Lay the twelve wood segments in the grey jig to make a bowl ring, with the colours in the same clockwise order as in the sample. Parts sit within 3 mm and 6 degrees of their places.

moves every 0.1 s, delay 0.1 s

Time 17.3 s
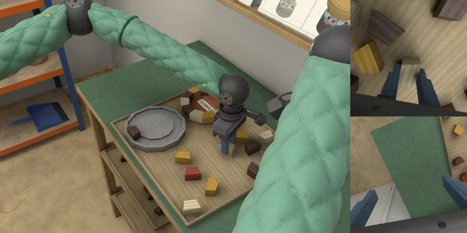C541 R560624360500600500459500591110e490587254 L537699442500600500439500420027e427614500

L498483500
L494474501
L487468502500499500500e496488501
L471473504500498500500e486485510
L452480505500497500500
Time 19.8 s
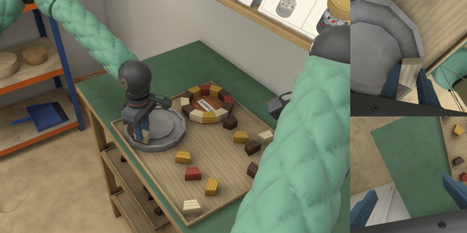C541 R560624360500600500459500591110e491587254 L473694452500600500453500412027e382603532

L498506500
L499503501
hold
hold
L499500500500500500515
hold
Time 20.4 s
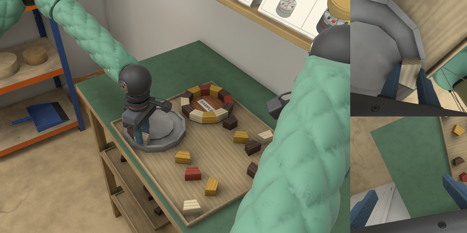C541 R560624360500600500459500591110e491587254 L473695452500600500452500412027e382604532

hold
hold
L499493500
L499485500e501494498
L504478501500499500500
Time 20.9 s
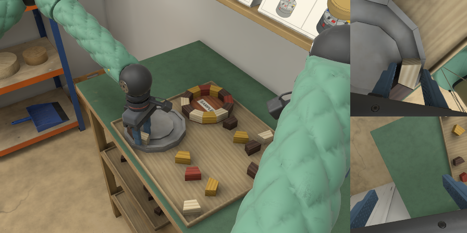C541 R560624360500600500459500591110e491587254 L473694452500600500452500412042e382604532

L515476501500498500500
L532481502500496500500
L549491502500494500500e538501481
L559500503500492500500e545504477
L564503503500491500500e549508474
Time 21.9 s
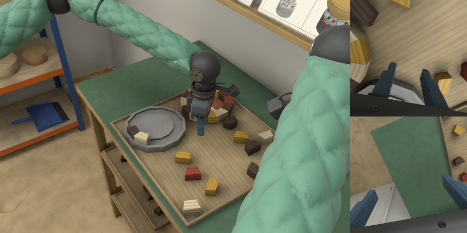C541 R560624360500600500459500591110e490587254 L525689453499600500476499403042e415604510

L562501504501493499500
L552502503500494499500
L534501502500496498500
L518500502
hold
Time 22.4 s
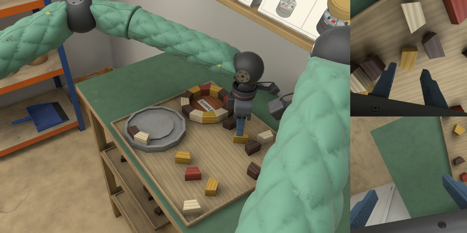C541 R560624360500600500459500591110e490587254 L548690454499600500485499401042e429610497

L500498501
L499498501
hold
L499503501
L498510501
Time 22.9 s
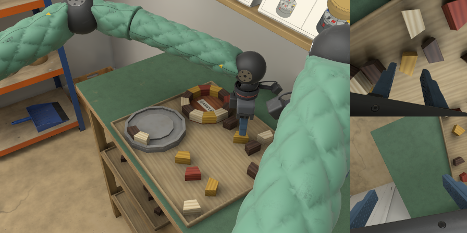C541 R560624360500600500459500591110e490587254 L549690454500600500485500401042e430610495

L498515501
L498517500
L499515500
L499511500
L499506501
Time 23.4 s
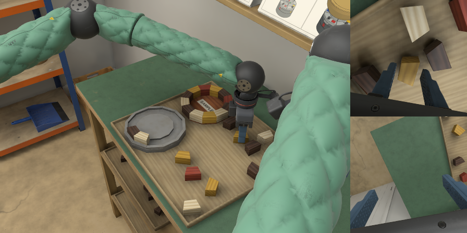C541 R560624360500600500459500591110e490587254 L549698454500600500485500401042e431614495

hold
L498499500
hold
hold
L499498501500500500460
L499498501500500500460
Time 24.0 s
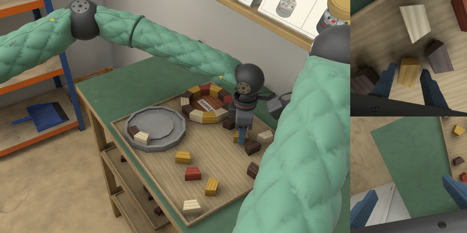C541 R560623360500600500459500591110e490587254 L549699454500600500485500401042e431615495

L498499500500500500460
L498499500500500500473
hold
hold
L498493500
L498483500
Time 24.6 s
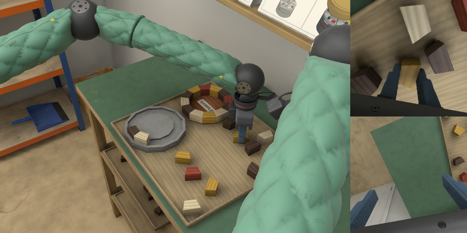C541 R560624360500600500459500591110e490587254 L549699454500600500485500401027e431615495

L494473500500499500500
L486468500e497487500
L470472498500498500500
L450481496500496500500
L435490494500495500500
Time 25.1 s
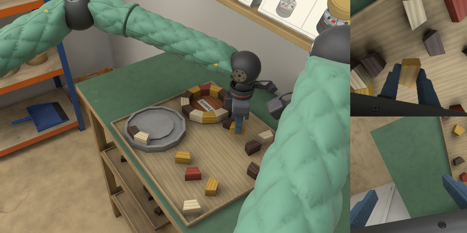C541 R560624360500600500459500591110e490587254 L541687453500600500487500401027e422605503

L430493494499494501500
L429495494499494501500e463489528
L430497493499494501500e465490524
L431499493500494501500e465493523
L432502493500495501500e466498522
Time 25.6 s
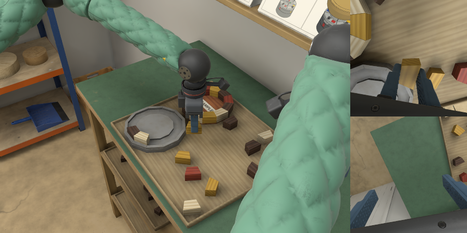C541 R560623360500600500459500591110e490587254 L506685451501600500497500400027e400597519

L440503495500496501500e471500518
L457503496499497501500e482502511
L475502498
L489500499
L497499500
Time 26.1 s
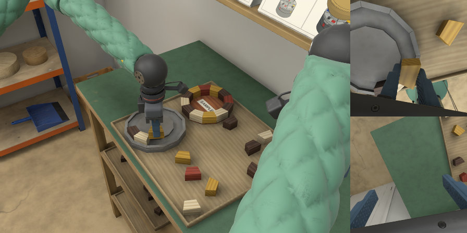C541 R560623360500600500459500591110e491587254 L484686449500600500503500400027e389595525

hold
hold
L498502501
L498506501
L498511502
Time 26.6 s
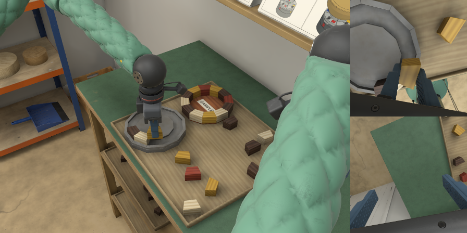C541 R560624360500600500459500591110e491587254 L483687449500600500503500400027e388596526

L497514502
L497513502
L497510501
L498507500
L498506500
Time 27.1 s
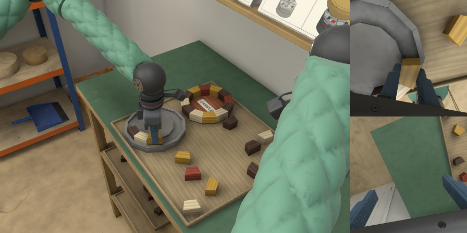C541 R560624360500600500459500591110e491587254 L483693450500600500503500400027e389599527

L499503500
hold
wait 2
L499500501500500500515
hold
hold
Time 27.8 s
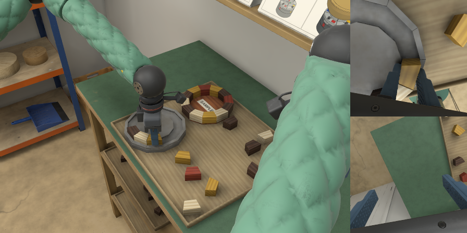C541 R560624360500600500459500591110e491587254 L483695450500600500503500400031e390600527

hold
L498497500
L498489500
L499480498
L504477489500499500500e511491491
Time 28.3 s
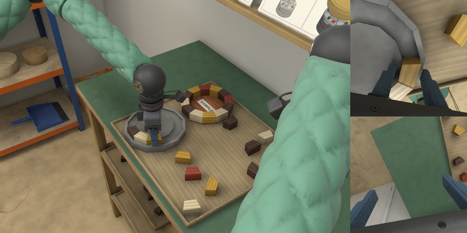C541 R560624360500600500459500591110e491587254 L483693450500600500503500400042e390599527

L510479477e522489484
L518487460500498500500e537493475
L523497448500497500500e548499468
L525502440500497500500e554502462
L526502440500497500500e553503459
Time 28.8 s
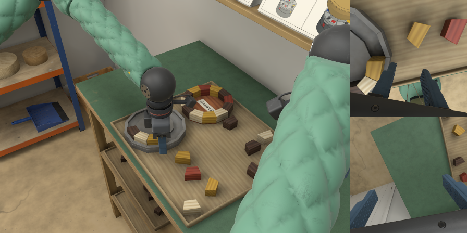C541 R560624360500600500459500591110e491587254 L492687428499600500507500400042e406593513

L525502440500497499500e552505456
L525502442500497499500e548506456
L524502442500497499500e546507454
L523502445499497499500e542510455
L518501458
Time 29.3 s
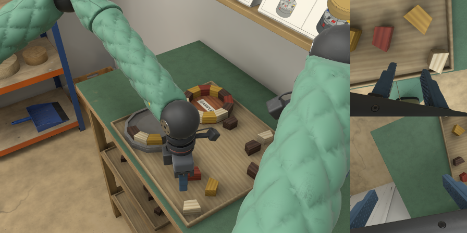C541 R560624360500600500459500591110e491587254 L503689400500600501512501401042e424593495

L512500473
L504499489
L500499496500500500500
hold
hold
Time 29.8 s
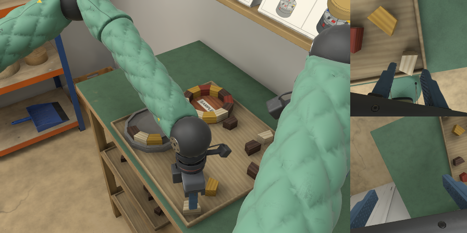C541 R560623360500600500459500591110e491587255 L508690390500600500513500401042e432594484

L499506501
L499513501
L499518501
L499517501
L499513501
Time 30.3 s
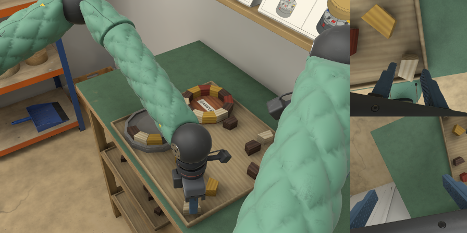C541 R560624359500600500459500591110e491587254 L508696390500600500513500401042e434597484

L499508500
hold
L498500500
hold
hold
L499499501500500500460
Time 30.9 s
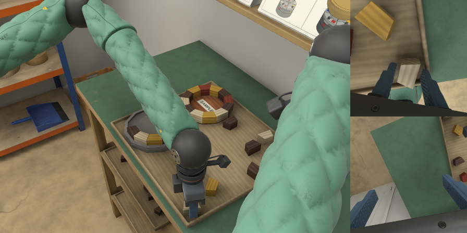C541 R560624360500600500459500591110e491587254 L508699390500600500513500401042e435600484

L499499501500500500460
L499498500500500500465
L498498500
L498497500
L499489500
L499479502
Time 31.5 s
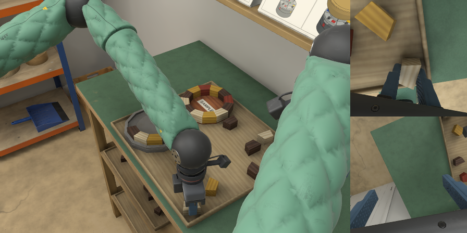C541 R560624360500600500459500591110e491587254 L508699390500600500513500401027e435600484

L497471508500499499500
L493469518500497500500e488488511
L488476537500493500500e479490523
L484486554500490500500e471496534
L481493565500487500500e466502540
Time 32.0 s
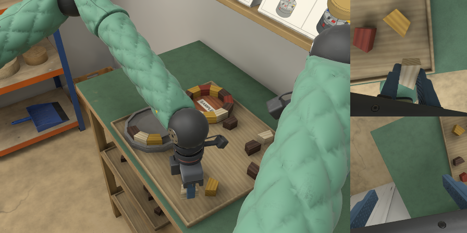C541 R560623360500600500459500591110e491587255 L505687401500600500520500402027e424592495

L481495565500486500500e465503538
L481496565500486500500e464502535
L481495563500486501500
L481497564500486501500
L482501559501488500500
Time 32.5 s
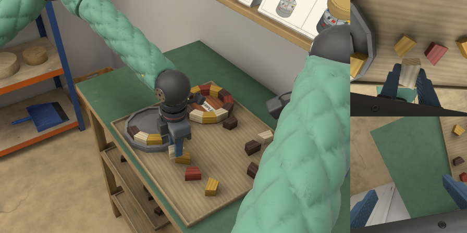C541 R560624360500600500459500591110e491587254 L498685431500600499541499409027e406591511

L485503548501492500500
L490503532500495500500e487506511
L495501514e498504503
hold
hold
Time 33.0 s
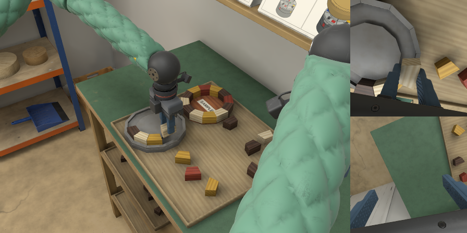C541 R560623360500600500459500591110e491587254 L492686452500600499553500415027e393592522

hold
L498502501
L498507502500500500500
L497511502
L497514501
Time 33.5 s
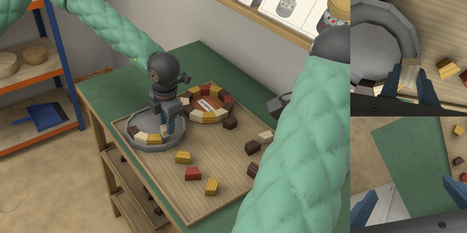C541 R560624360500600500459500591110e491587254 L492688452500600500553500415027e393593522

L497513500
L498510500
L498507500
L498506500
hold
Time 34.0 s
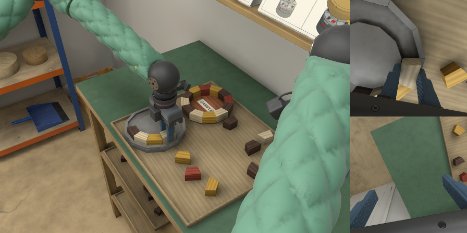C541 R560624360500600500459500591110e491587254 L492694453500600500553500415027e394596523

hold
hold
L499499500500500500515
hold
hold
hold
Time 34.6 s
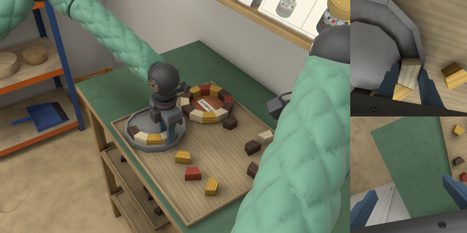C541 R560624360500600500459500591110e491587254 L492695452500600500553500415042e395597523

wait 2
L499493501
L499485501
L505478500
L516477498
L533484495e529500481
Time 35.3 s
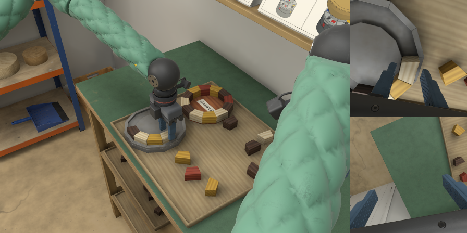C541 R560623360500600500459500591110e491587254 L493691453500600500553500415042e394595522

L551493493e543506473
L561500492e551514468
L565503492e554519464
L563503492500501499500
L563502492
